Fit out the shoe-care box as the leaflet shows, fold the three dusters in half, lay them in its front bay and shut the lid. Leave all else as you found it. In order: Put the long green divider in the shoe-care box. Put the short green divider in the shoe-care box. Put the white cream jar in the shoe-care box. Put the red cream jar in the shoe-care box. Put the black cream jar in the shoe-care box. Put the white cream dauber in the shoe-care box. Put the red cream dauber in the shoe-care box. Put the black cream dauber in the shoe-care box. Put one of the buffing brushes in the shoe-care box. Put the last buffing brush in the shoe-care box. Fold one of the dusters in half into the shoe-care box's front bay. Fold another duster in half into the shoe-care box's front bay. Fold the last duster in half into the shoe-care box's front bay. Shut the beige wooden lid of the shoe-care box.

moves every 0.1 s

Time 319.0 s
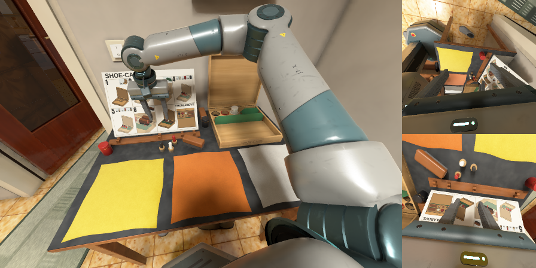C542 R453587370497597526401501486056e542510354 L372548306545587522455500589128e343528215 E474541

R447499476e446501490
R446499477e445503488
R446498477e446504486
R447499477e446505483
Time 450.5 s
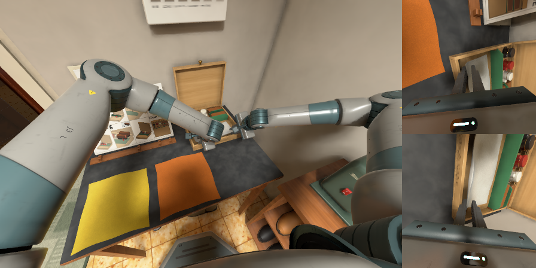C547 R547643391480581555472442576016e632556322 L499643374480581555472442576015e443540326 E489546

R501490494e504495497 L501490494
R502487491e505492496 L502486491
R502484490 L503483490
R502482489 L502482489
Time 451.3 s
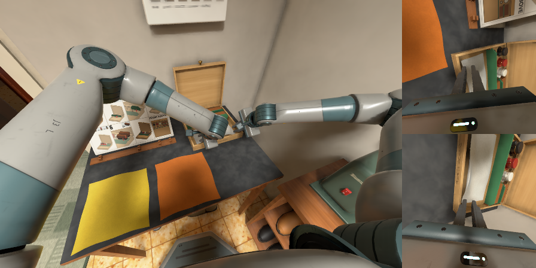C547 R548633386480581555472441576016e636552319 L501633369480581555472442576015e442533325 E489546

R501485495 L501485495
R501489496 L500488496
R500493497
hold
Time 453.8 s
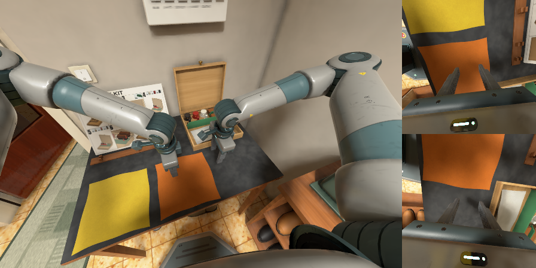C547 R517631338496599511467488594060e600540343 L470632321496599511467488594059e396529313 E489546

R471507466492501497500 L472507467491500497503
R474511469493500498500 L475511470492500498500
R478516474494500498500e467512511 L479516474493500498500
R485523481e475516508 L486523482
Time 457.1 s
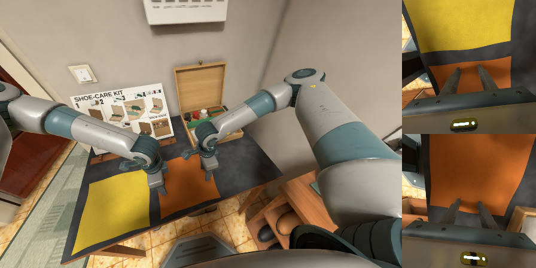C547 R507649325500600500467500594053e583553349 L460649309500600500467500594053e384543310 E489546

hold
R500500500500500500493 L500501499500500500494
hold
hold
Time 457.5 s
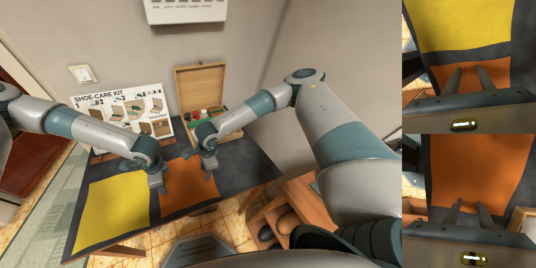C547 R506649325500600500467500594046e583553349 L460649309500600500467500594047e384543310 E489546

hold
R500500499500500500493 L500501500500500500490
L500501500500500500490
R501500499500500500492 L500501499500500500495
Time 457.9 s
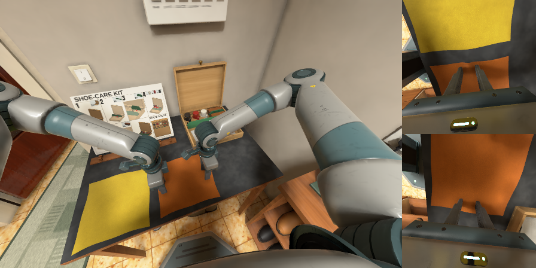C547 R506649325500600500467500594032e583553349 L460649309500600500467500594036e384543310 E489546

hold
hold
hold
R500500499500500500493 L500501499500500500490
L500501499500500500490
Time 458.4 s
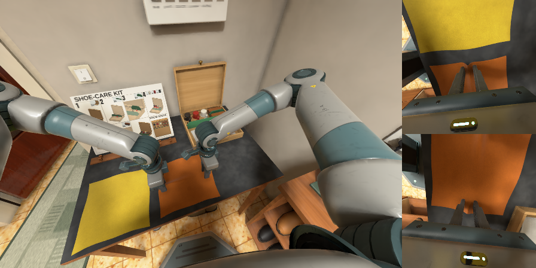C547 R507649325500600500467500594026e583553349 L460649309500600501467500594024e384543309 E489546

R500500499500500499493 L500502498499500500494
hold
hold
hold
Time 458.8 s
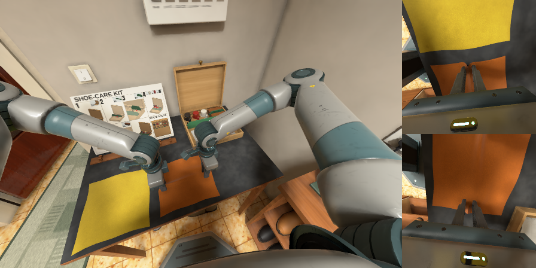C547 R506649325500600500467501594019e582552349 L460649310500600500467500594019e384543309 E489546

R501500500501500500493 L500502498500500500493
hold
R501501500 L499502497
R501501500500501500500
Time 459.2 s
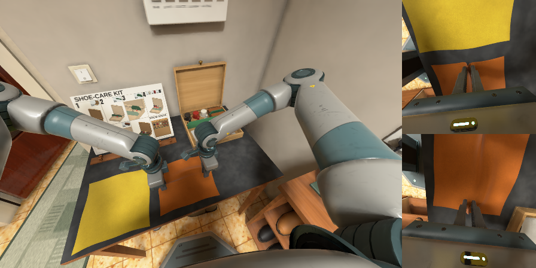C547 R506649325500600500466500594014e582553349 L460649310501600501467499594013e384544309 E489546

hold
R501500500500501500493 L499502497499500501494
R501500500500500500493 L499502497499500501494
L499501498499500501495
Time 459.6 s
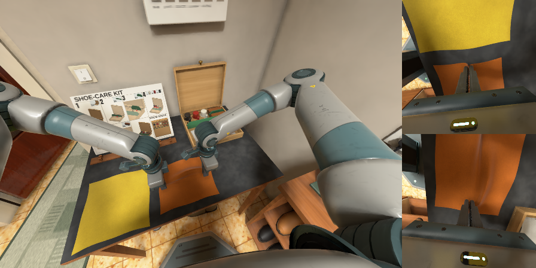C547 R506649325500600500467500594005e583553349 L460649310500600501467499594004e384544309 E489546

hold
hold
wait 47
R501497500 L499497498
R501491500 L499492498
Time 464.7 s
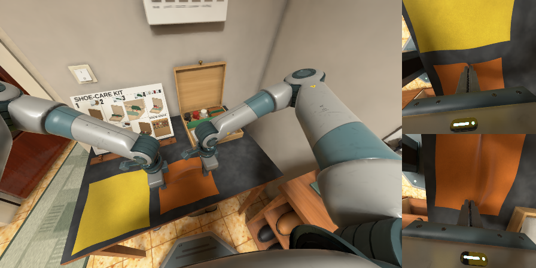C547 R506649325500600500467500594004e583553349 L460649309500600500467500594003e384543309 E489546

R501481500501501499495 L499482498
R501472499 L499473498
R501465499e502475498 L500465498
R501462499500500500500e506472497 L500462499
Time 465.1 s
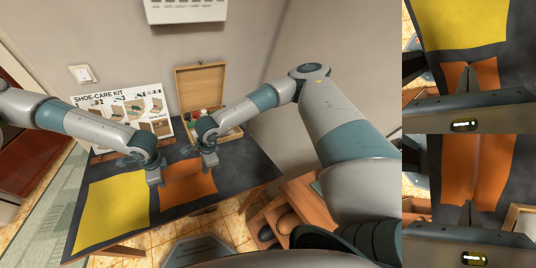C547 R506641325500600500467500595003e583547349 L460641309500600500467500594003e384538308 E489546

R503461502e507471495 L502462501
R506462505 L504462504
R510464509 L508464508
R513465512 L512466511e510474499
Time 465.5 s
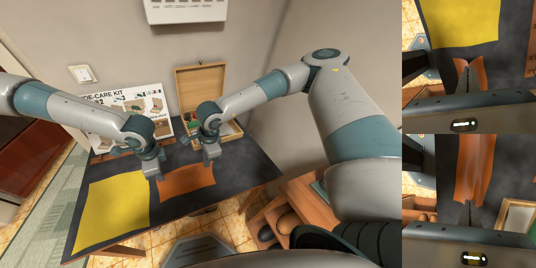C547 R508629327499600500467500594003e587538347 L462629311500600500467500594003e384528306 E489546

R516468515 L515469514
R519471517 L518472516
R523477518 L521477518
R526483520 L524483519
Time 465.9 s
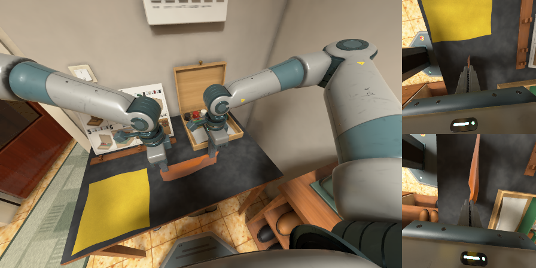C547 R513619332499600500467500594003e596533343 L467619316500600500467500594003e389521307 E489546

R529490521 L528490520
R531494522e530500486 L530494521
R532496523e529502486 L531497522
R532497523e530502485 L531498522
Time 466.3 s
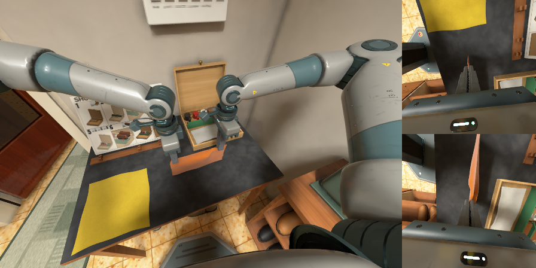C547 R523617339499600500467500594003e606532338 L477617323500600500467500594003e398521311 E489546

R532498523500499499500e527504486 L531498522
R533498523e527504485 L532499522
R533498523 L532499522
R532497523501500499500 L531499523
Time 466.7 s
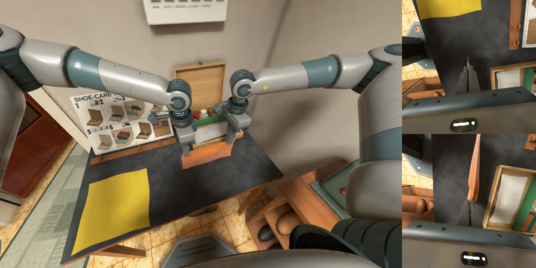C547 R534616347499600499466501594003e616534333 L487616331500600499467500594003e408522316 E489546

R532497523 L531498523e532504511
R531497523 L531498522501499500500
R532498523 L531498522
R532498522 L531499522
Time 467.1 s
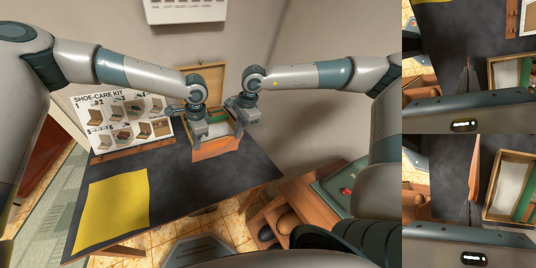C547 R544616355499600500466500594003e624535328 L498616339500600500466500594003e419523320 E489546

R531498522 L530499521
R528497520 L527499520
R522497516 L521498516
R516498511 L515499511
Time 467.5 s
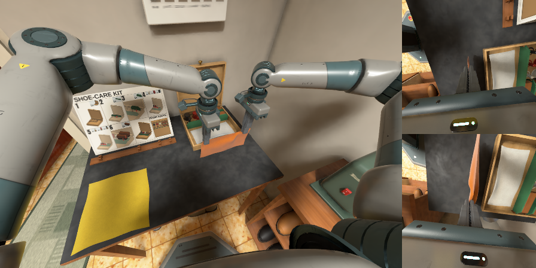C547 R553615363499600500466500594003e629537324 L507615346500600500466500594003e428525322 E489546

R509498506
R504499502
Re498497501 L500500500500500500500
R500499499
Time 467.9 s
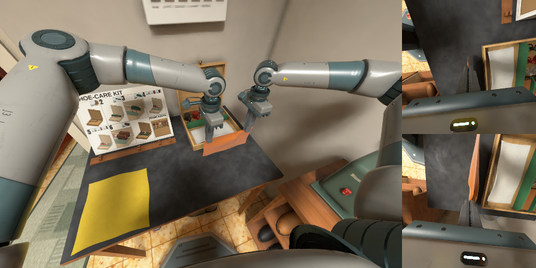C547 R556615364500600500466500594003e630537323 L510615348500600500466500594003e431526323 E489546

hold
hold
hold
hold
